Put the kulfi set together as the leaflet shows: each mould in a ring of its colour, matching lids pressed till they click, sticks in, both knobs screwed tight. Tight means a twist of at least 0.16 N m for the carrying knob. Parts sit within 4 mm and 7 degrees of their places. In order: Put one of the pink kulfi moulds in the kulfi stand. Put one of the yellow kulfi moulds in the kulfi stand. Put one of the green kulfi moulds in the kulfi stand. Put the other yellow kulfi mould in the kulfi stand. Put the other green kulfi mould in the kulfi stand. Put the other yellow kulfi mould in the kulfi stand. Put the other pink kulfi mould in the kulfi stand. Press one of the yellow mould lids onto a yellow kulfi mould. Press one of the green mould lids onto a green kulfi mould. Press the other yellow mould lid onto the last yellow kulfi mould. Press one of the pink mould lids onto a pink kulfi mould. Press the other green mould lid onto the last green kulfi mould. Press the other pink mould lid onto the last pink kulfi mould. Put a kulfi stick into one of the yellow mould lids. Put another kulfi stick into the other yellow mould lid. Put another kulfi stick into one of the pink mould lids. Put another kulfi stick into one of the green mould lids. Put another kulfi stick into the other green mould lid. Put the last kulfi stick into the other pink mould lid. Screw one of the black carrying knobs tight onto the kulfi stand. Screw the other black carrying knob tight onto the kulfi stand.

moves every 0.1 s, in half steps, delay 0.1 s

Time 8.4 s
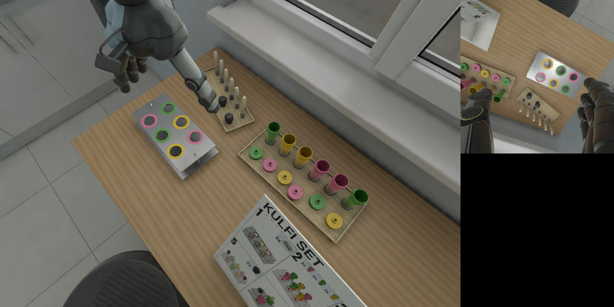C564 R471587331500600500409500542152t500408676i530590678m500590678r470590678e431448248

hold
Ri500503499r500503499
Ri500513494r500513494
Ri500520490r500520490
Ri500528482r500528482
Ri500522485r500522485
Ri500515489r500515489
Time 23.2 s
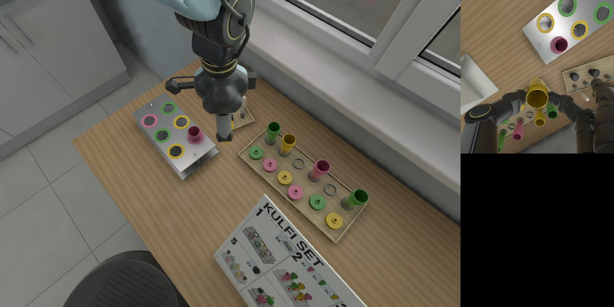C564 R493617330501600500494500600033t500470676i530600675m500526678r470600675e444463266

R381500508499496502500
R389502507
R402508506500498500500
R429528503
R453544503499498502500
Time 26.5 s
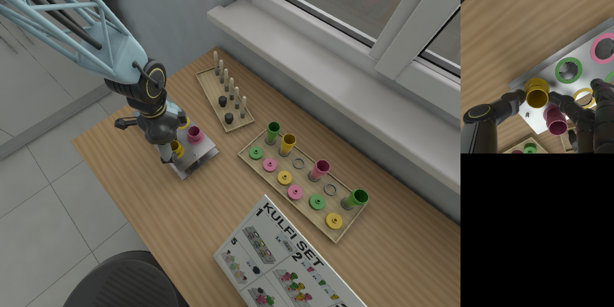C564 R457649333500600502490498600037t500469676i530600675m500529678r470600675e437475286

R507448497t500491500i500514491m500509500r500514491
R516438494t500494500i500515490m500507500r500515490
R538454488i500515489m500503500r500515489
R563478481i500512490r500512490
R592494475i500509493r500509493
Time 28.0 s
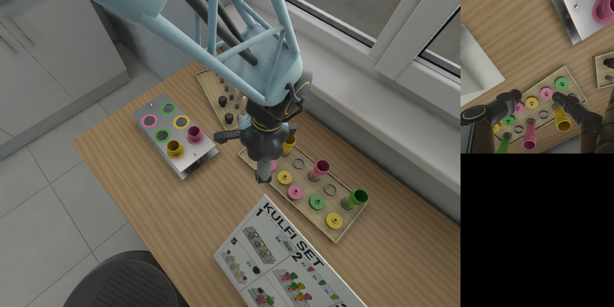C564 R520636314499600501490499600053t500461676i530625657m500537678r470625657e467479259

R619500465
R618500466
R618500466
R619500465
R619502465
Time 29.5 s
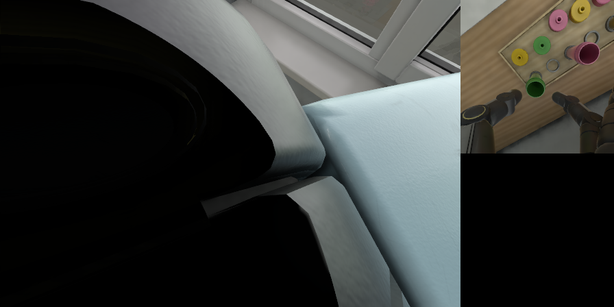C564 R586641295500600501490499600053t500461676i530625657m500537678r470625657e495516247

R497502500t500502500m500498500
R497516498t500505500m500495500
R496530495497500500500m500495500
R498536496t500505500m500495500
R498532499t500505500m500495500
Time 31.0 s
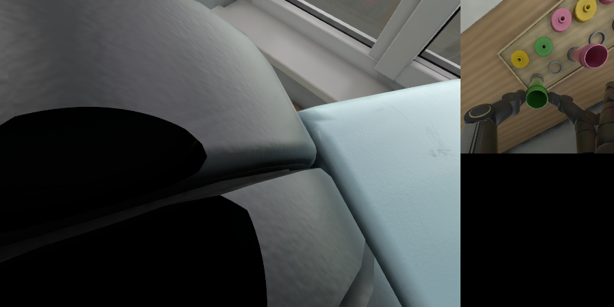C564 R584644294500600500490500600033t500470676i530615665m500526678r470615665e496518247

R442398522i500492505r500492505
R418402532499502502500i500492505r500492505
R398426540i500496503r500496503
R385456543499502502500i500494503r500494503
R380480544499504502500i500496502r500496502
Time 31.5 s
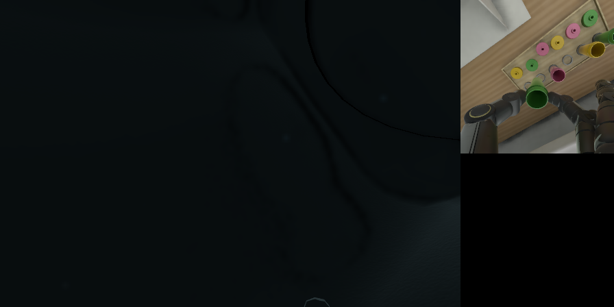C564 R565622301501600500491500600033t500470676i530607671m500527678r470607671e484493248

R381492545i500501499r500501499
R381500545500502503500
R381502545500502503500
R381500543
R380498544499502502500
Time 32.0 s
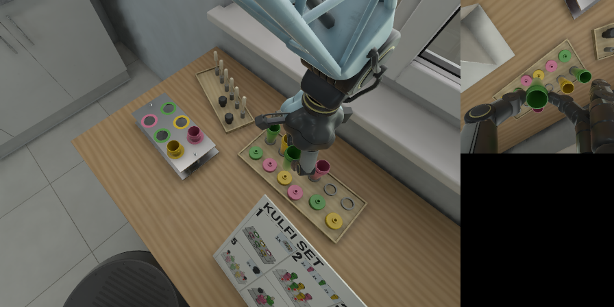C564 R534620313501600500494500600033t500470676i530602674m500527678r470602674e468477254

R381498545499504502500
R383500544
R383500544500502500500
R383500544500502500500
R383500544
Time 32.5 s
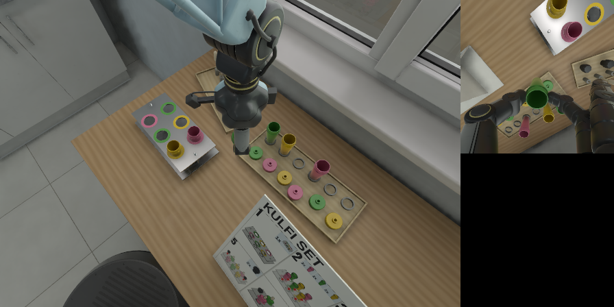C564 R503620325501600500496500600033t500470676i530603674m500527678r470603674e453467262

R383500544500502503500
R383500544500504503500
R383498544
R381500545500502500500
R384500545500502500500
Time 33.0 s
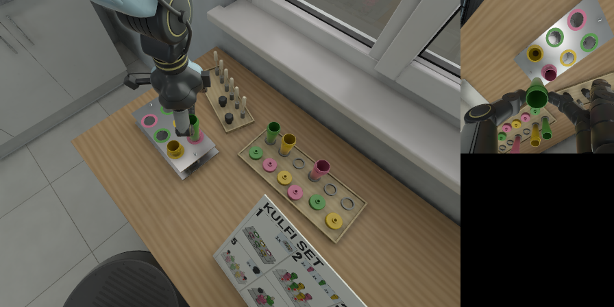C564 R471620336500600500499500600033t500470676i530603674m500527678r470603674e437462270

R389500541499502502500
R400500537
R424510527
R450520518
R477530508502502501500
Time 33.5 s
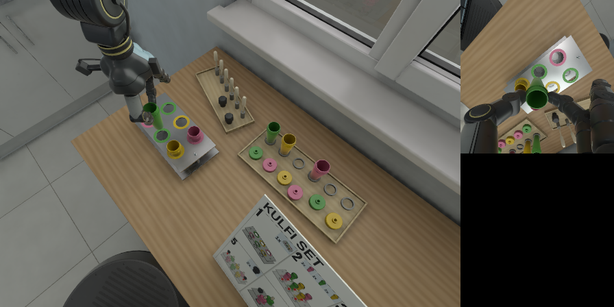C564 R446621346500600499500501600033t500470676i530603674m500527678r470603674e424461278

R495530504
R500518500
hold
hold
hold
R502514501
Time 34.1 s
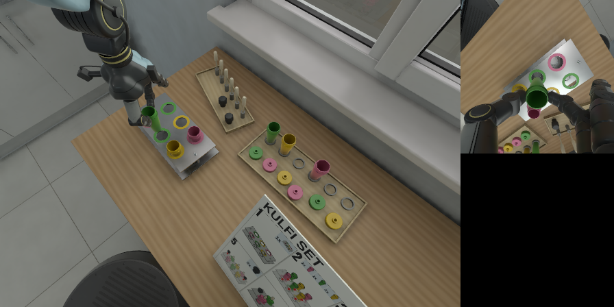C564 R444626347500600500501500600033t500470676i530603674m500527678r470603674e424463281

R502528501
R503544500500500497500
R503554500
R500560500
R500560500
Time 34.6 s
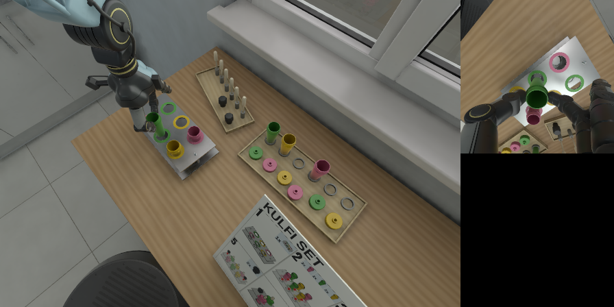C564 R445635347501600500501500600033t500470676i530603674m500527678r470603674e425468287

R500552500
R498542499
R500530500
R501522498
R500512500
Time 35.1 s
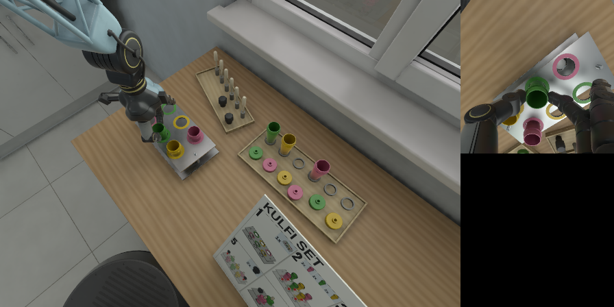C564 R445648347501600500501500600033t500470676i530603674m500527678r470603674e427476294

hold
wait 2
Rt500509497i500504497m500487496r500504497
R500502500t500503499i500502499m500495499r500502499
Rt500499500i500501500m500501500r500501500
hold
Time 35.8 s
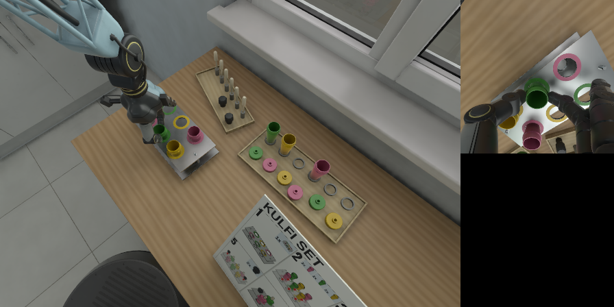C564 R445649347501600500501500600034t500470676i530602674m500527678r470602674e427478295

Rt500499500m500501500
R500500500t500499500i500499500r500499500
R500484500t500497500i500504498m500503500r500504498
R501466498t500492500i500510493m500508500r500510493
R507446497t500491500i500515490m500508500r500515490
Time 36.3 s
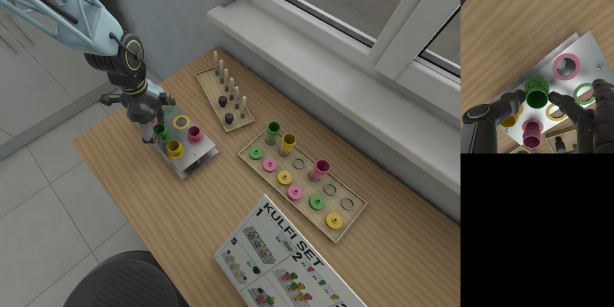C564 R445647347501600500501500600039t500467676i530604673m500530678r470604673e427477294

R520436497t500494500i500512491r500512491
R545452495t500498500i500512491r500512491
R573478494i500506495r500506495
R602496492i500509492r500509492
R620498490i500505496r500505496
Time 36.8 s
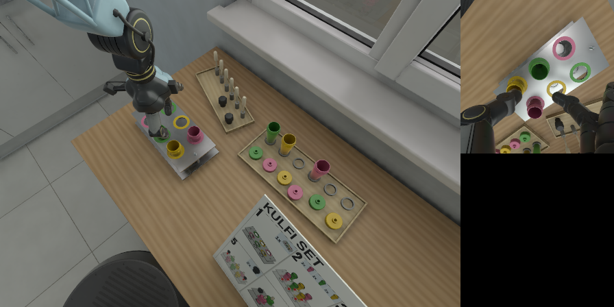C564 R456637346501600500501500600053t500461676i530620662m500537678r470620662e430470286

R626500485i500504496r500504496
R628500486
R627500488500500500500
R627500488
R627500488
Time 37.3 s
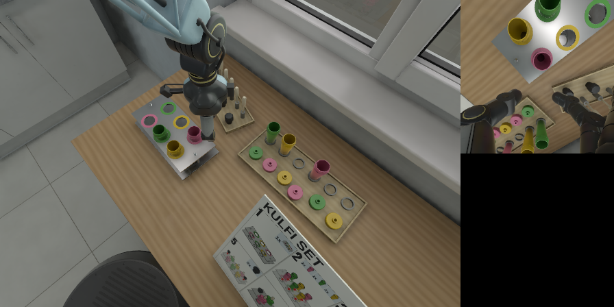C564 R490636342500600499501501600053t500461676i530624657m500537678r470624657e448477280

R627500488
R625500486
R625500486
R624500488
R619500489
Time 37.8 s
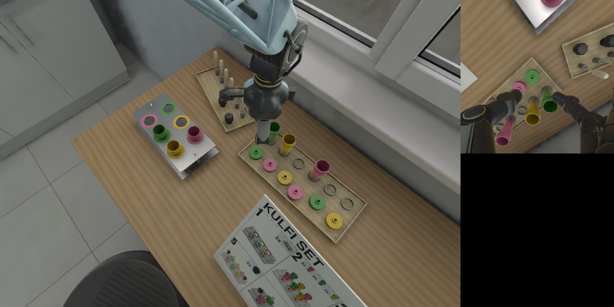C564 R523636339500600499501501600053t500461676i530625657m500537678r470625657e465488274

R597504491
R572510492
R541520497
R518526498
R504520501
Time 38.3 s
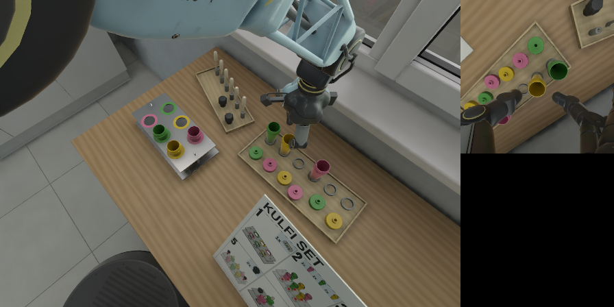C564 R543639337500600499501501600053t500461676i530625657m500537678r470625657e475501272

hold
hold
hold
R500516500502500501500t500502500m500498500
R500534500t500505500m500495500
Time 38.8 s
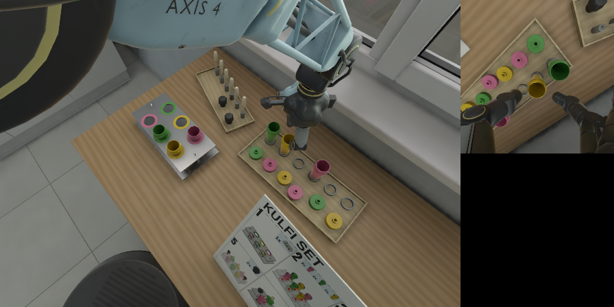C564 R543641337501600500501500600053t500461676i530625657m500537678r470625657e476502273

R500540497
R498534499t500505500m500495500
R499518502t500505500m500495500
Rt500505500m500495500
Rt500505500m500495500
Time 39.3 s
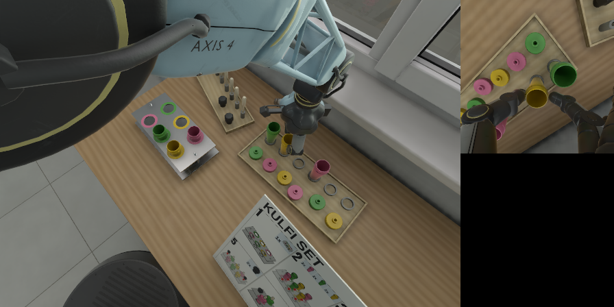C564 R543649337500600500501500600040t500467676i530625657m500530678r470625657e478507274

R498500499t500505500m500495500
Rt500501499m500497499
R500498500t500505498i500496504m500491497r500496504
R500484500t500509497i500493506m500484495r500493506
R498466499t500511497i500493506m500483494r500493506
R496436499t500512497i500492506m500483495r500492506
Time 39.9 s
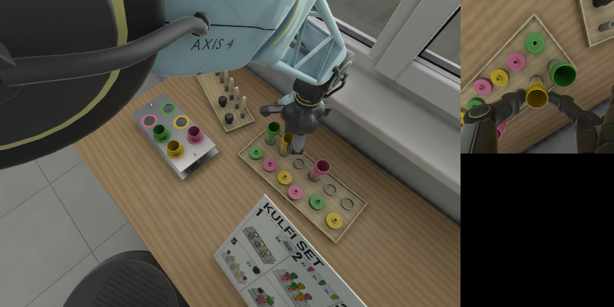C564 R543648337500600500501500600034t500470675i530622659m500527678r470622659e478507273

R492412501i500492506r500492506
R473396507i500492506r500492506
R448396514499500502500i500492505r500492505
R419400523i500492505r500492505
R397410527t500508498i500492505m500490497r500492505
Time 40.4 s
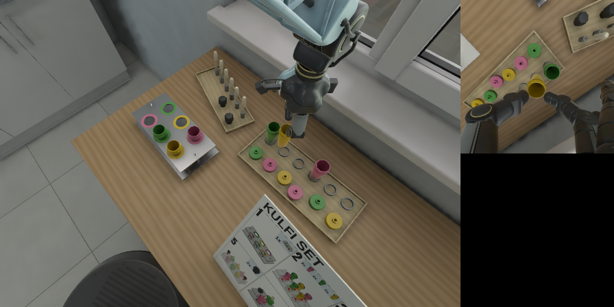C564 R538626339500600501501499600016t500477674i530610668m500516675r470610668e470491270

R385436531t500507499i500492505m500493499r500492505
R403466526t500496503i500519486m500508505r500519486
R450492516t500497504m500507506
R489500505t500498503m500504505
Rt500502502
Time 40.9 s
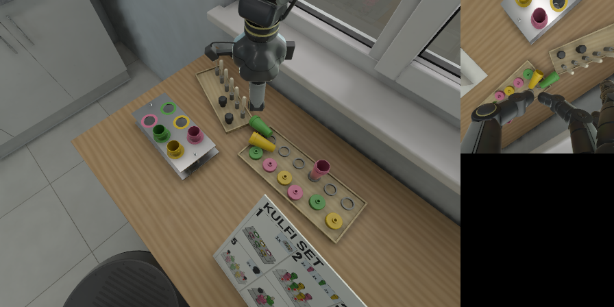C564 R514612345501600500501500600009t500481674i530617663m500513676r470617663e455475270

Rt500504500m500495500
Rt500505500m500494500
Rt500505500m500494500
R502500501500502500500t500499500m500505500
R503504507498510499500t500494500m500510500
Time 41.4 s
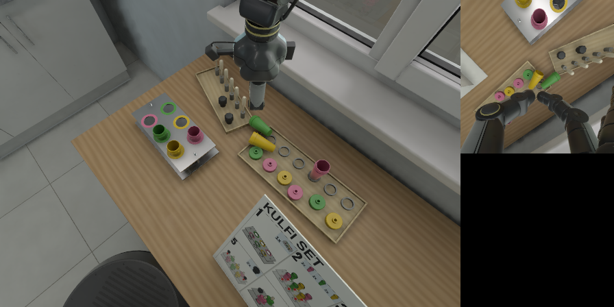C564 R515612345500600500501500600001t500485676i530624657m500509678r470624657e456476270

R507516515496522499500t500490500m500514500
R513538527494538498500t500488500m500513500
R516562536491552499500t500488500m500513500
R519582546491562496500t500487500m500512500
R521594547489564495500t500488500m500511500
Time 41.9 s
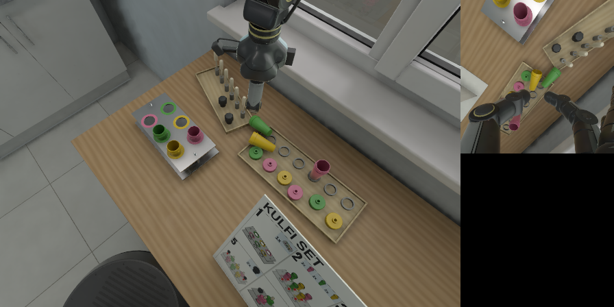C564 R517619350500600496527504596027t500474676i530624657m500524678r470624657e456484280

R521598547490566493500
R519596543491562491500
R516592536491550491500t500498500
R511580525495536494500
R507558515498520496500
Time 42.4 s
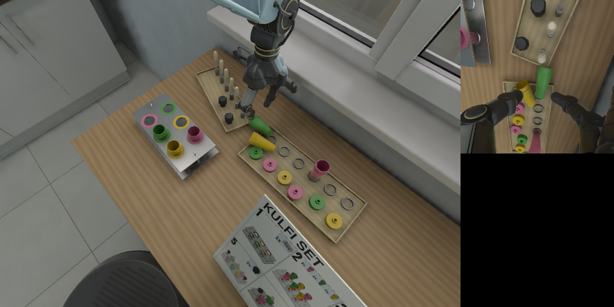C564 R522644361500599486574510566049t500462676i530624657m500535678r470624657e456511299

R504534505501508496500
R500514500
hold
hold
hold
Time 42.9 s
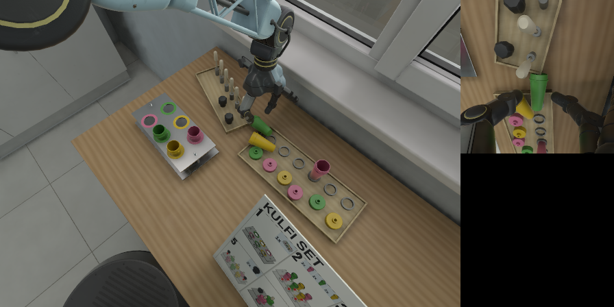C564 R523653363501599485581508559049t500462676i530624657m500535678r470624657e456520303

R500512500
R500526500499502502500
R501536498
R501536498
R498530499
